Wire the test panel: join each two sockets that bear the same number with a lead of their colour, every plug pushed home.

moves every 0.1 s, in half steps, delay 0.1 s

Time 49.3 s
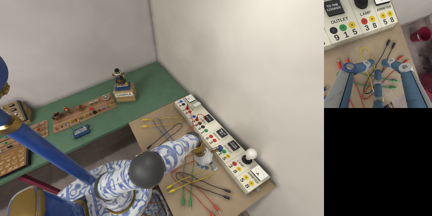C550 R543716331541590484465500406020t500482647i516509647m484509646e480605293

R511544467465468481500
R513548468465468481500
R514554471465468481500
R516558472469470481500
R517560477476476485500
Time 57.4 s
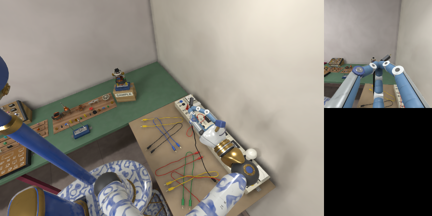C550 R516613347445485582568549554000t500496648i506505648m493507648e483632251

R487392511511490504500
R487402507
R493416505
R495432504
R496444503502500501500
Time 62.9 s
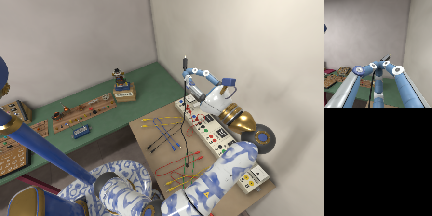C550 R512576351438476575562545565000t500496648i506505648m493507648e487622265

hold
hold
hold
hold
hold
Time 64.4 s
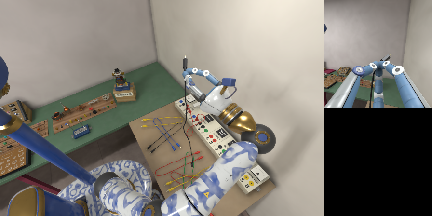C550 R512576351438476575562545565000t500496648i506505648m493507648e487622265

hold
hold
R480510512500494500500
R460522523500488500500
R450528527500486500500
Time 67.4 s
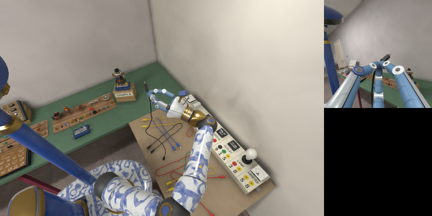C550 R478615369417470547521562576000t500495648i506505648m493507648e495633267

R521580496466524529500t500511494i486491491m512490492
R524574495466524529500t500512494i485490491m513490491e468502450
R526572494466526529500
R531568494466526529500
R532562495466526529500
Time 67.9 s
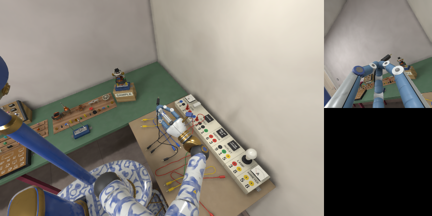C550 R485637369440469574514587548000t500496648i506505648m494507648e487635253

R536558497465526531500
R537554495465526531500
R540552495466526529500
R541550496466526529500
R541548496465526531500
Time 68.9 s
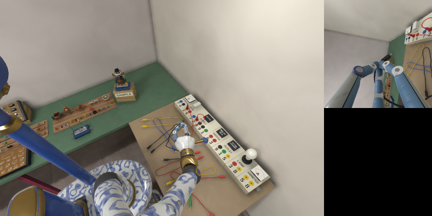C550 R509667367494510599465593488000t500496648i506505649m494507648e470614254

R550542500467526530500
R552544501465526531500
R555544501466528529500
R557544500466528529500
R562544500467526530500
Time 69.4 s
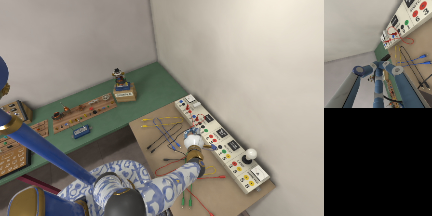C550 R524681367510542590435571474000t500496648i506505649m494507648e468604270

R564546504467526530500
R569548504467526527500
R574550507468524525500
R579552510473520524500i486490490
R585558511478518520500
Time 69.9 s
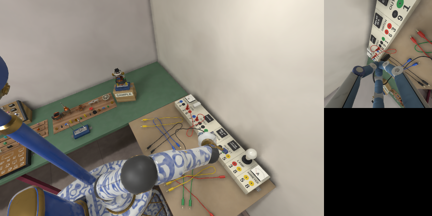C550 R542695367513570570413542474000t500496648i505505648m494507648e477603291

R588564515e565560564
R586568518495504502500e566570555
R567568519e558570536
R544566515e546560521
R522554510
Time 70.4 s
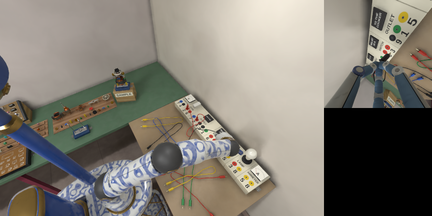C550 R565712370511579561407530477000t500496648i505505648m494507648e494620306

R507542504
R502524501t500511494i488491492m511490492
R500512500t500508496i492493495m508492495
Rt500507496i493493495m507493495
hold
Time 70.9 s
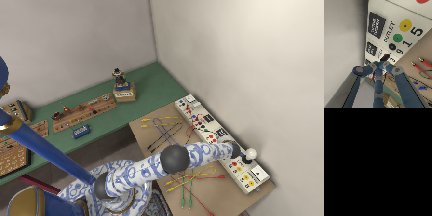C550 R568722372511578561408531477000t500496648i506505649m493507648e499627308

hold
R500510491505500487500
R501520482511500476500
R501516482508500482500i491493494
R500510491503500490500i491494495
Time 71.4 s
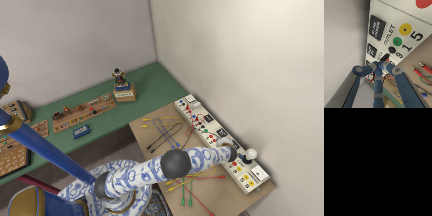C550 R568724370519574564411540479000t500495648i506505648m493506648e499627302

hold
hold
hold
hold
hold
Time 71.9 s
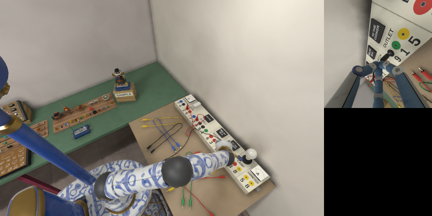C550 R569725369522573565413544480000t500495648i506505649m493506648e500628298

R497500501
R496502500
R497504501
R498504503
R497504505
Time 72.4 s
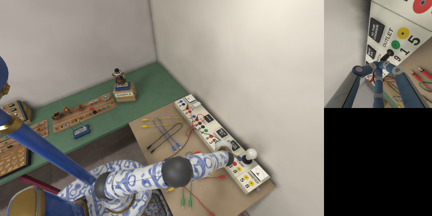C550 R568726369522573565413544480000t500495648i506505649m493506648e500628298

R497504505
R498504503
R500506504
R499510502
R501512498
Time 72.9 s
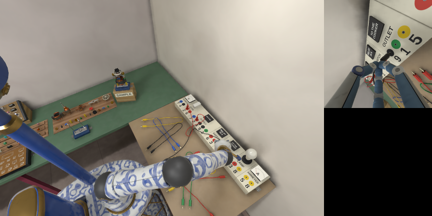C550 R568727371522573565413545479000t500495648i506505649m493506648e500629299

R502508497
Ri491493494
Rt500509496i490493494m509493495
Rt500510495i489492493m510492494
Rt500511495i488491492m511491493
Rt500512494i487491491m512491492
Rt500514493i484489489m515489490
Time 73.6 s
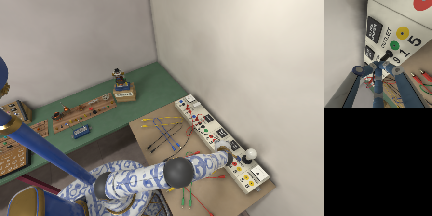C550 R568729370522572565413545480000t500495648i506505648m493506648e501630298

R500506500t500516491i481487486m518487487
R500510500499500502500
R500512500496500503500i481487486m518487487
R500512500493500505500
R501512503482502513500t500514492i484489489m515490490
R500512504470502520500t500510495i489492493m510493494
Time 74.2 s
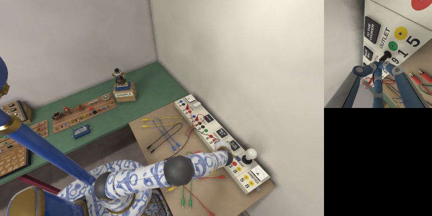C550 R568730370520574564412542478000t500495648i505505648m494505647e501630301

R500512504468502521500t500509496i490493494m509494495e484502603
R503514504471502518500e485514592
R501516503483502511500t500510495i490494494e494516561
R499520502i489493493m512494493e500514530
R499524502t500511494i488492492m513493493e504514514
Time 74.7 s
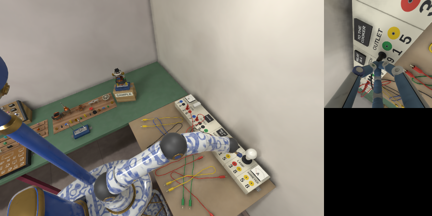C550 R568732370509589545407523473000t500495648i505504648m493504648e498631323

R500528504t500512494i487490491m514493492e504516509
R498530503496500503500t500513493i485490490m515492491e505516507
R498532503t500511495i488491492m512493493
Rt500509496i491492494m510495495
hold
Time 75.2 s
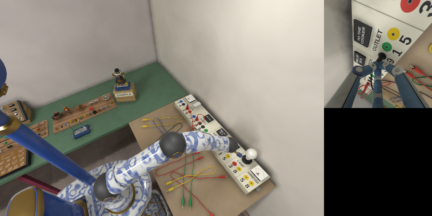C550 R568732370510589545407524473000t500495647i505505648m493504647e498631324

hold
R495518504
R495506504m509495495
R497502505t500504497i495495496m505498496
R498502503t500494498i504500497m497502498
R497496501t500488498i510504498m492505499
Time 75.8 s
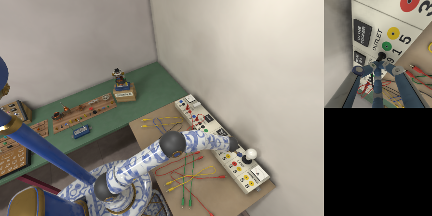C550 R568732370509589544406522473000t500495648i506505648m493504647e497631324

R497488496t500487499m491506500
R499488497t500489501i507504501m493504501
Rt500496501m497502501
R500500500t500500501
hold
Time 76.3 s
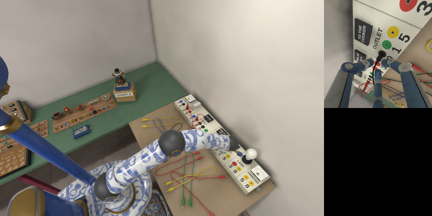C550 R568730370508590543406522473021t500480647i515509646m484509647e497630324

R498494499t500501500
R492472493
R481448489497500501500
R456440494490504506500
R432444499479510513500
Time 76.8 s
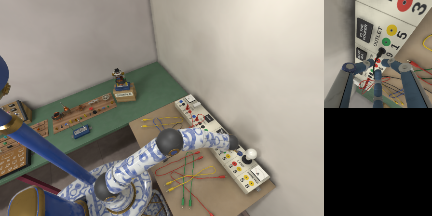C550 R566724369508590543406522473021t500481647i516509647m484509647e494625324

R419462505470514518500e432460570
R416480511465518522500e431484592
R418492516461518524500e440504592
R419500514460518523500e448520590
R424506513460518523500e455536585
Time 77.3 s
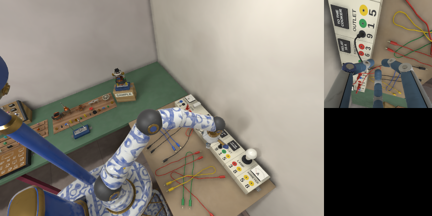C550 R544715369497599516401500484021t500481647i516509647m484510647e476616341

R426508514459520525500e462550582
R424512513459520525500e468556574
R424518513459518525500
R425522511459518525500
R428528510459520525500e488572551
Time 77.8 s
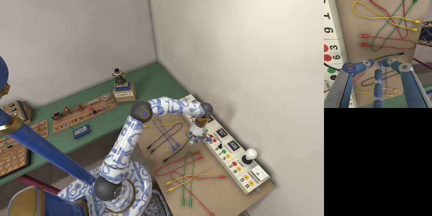C550 R523717371476595482403476507021t500481647i516509647m484510647e466627361

R427534508460520523500e492578548
R425542507462518523500
R428554501464518524500
R434562495468516521500
R445564492478512515500
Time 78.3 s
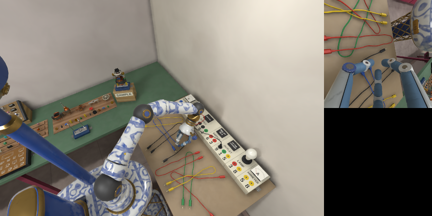C550 R503727373451576456413464535021t500481647i516509647m484510647e464646372

R458560488489506508500
R475546488496502503500
R484534491
R493520496
R497508498
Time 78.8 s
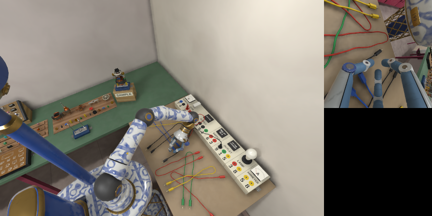C550 R492741370444567451418463544021t500481647i516509647m484510647e463656375

hold
hold
hold
R491512488500498500500
R480524478500496500500
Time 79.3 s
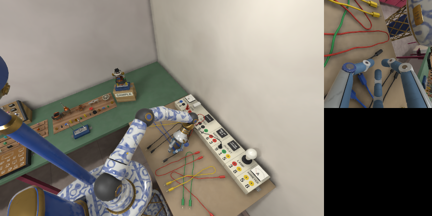C550 R492742369444567451418463543021t500481647i516509647m484510647e463657375

R477532476500494500500
R478538478500494500500
R484536484
R491530491
R496522495
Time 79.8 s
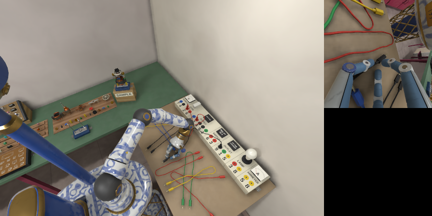C550 R486752364445567449417463540021t500481647i516509647m484510647e459659377

R497516498t500502501i498498500m503498500
R496514500t500502501i496497500m504496500
R496514500t500501502i495497500
Rt500500503i495498500m502496501
R497512501t500499503i495497500m501496501
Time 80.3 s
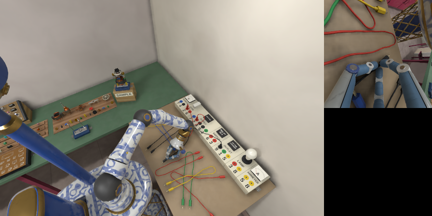C550 R486754363446567449416463540007t500492644i512507647m492509646e460661377

Rt500500502i499500499m502495500
R496512500t500501502m503494500
Rt500501502m503494500
Rt500497502i496498499m500495499
Rt500500499i492495497m505492496
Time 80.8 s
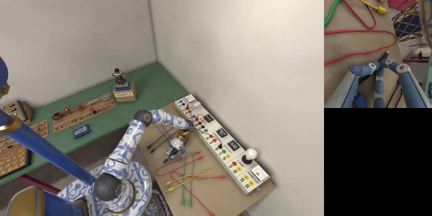C550 R487754363446567449416463540002t500496645i511507646m494509648e460661377

Rt500503498i489494495m508490494
Rt500502499i492495496m507491495
R494504499t500502500m506492496
R492496498
R491480495
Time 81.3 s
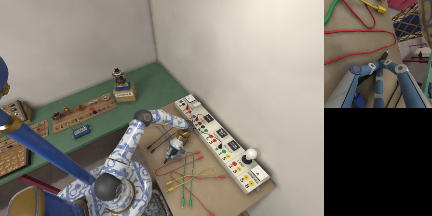C550 R486754363446567449416463540000t500495645i509504646m494508647e460661377

R492462493
R492456493t500502499i495498497m506493496
R491460495t500501500i496499499m504494497
R495472497
R498484499i496498498
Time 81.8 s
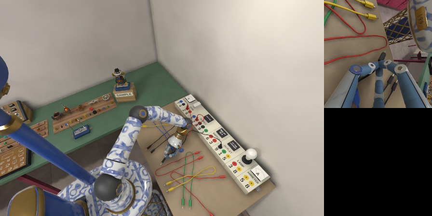C550 R484744362446567449416463540001t500494646i508504646m494507647e456653377

Rt500502499
hold
hold
hold
R502474501501502494500
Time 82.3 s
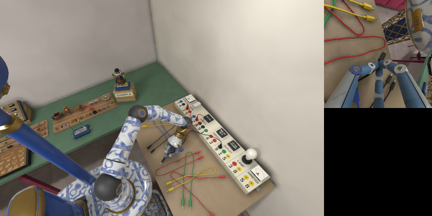C550 R483743362446567449416463540000t500494646i508504646m494507647e455651377

R505446503502506488500
R512430511504512477500
R523422520506518469500
R534424530507522463500t500503499i495498498m505494497
R540432538507524458500i494498497m506493496
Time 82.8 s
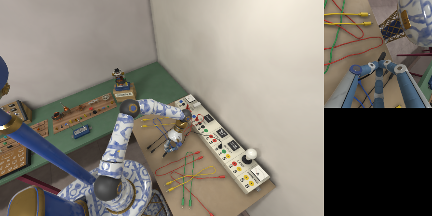C550 R488727365456579458415478549000t500494646i508504646m494507647e449638375

R543440542506524456500t500504498i494497496
R545448543507526454500t500505498i493497496m507492495
R545458546509526455500t500505497i492496496m508492494
R547462547509526455500t500506497m509492494
R547466547507524454500
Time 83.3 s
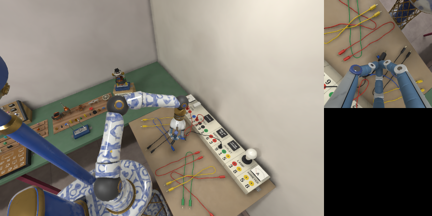C550 R502712379488595472429511570000t500494646i508504646m494507647e436627372

R547470547508524452500
R549474548508526452500
R551476549507526454500
R552480551509524455500
R553482552510524453500
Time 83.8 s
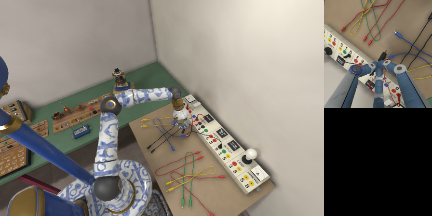C550 R516706391522595477455531584000t500494646i508504646m495507647e428631375

R558486553507524454500
R562492553508524456500
R570498555508522456500
R574506552507522458500
R571534546506516469500
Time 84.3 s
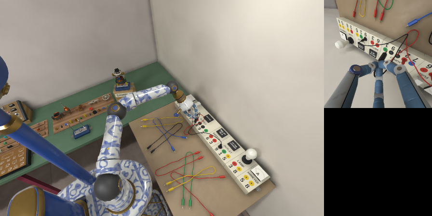C550 R534702406554580474490536593000t500494646i508504646m495507647e428649382

R565562536504508480500
R540576518503504490500
R515578506
R502562501
R499542497t500505498i493497496m507492495
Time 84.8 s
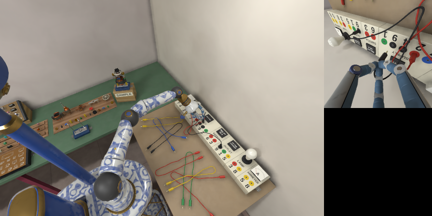C550 R546719413562573472502535594000t500494646i508504646m495507647e440667384

R499526497t500504499i494497497m506493496
R501512498t500502499i496499498m504494497
Ri496498498
R500500500t500503499
hold
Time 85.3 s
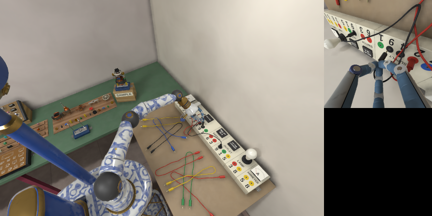C550 R546724413562573472502534594000t500494646i508504647m494506647e440670384

hold
R500504496510500503500
R500506491518500505500
R499504493513500505500m505494497
R500504496507500504500
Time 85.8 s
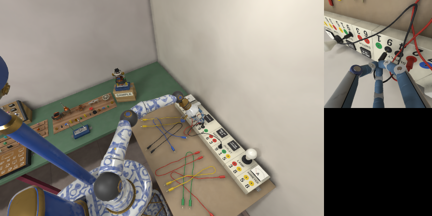C550 R546725412561577478501527596000t500494647i508504647m494507647e438668384

hold
hold
hold
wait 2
R502502501
R504506500
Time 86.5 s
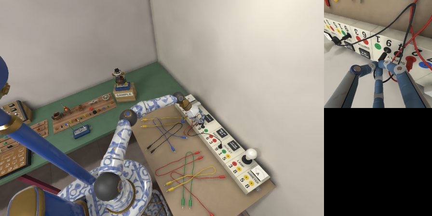C550 R546725412560578480500525597000t500494647i508504647m495506648e438667384

R504506500
R504504500
R506504501
R505506503
R500506500
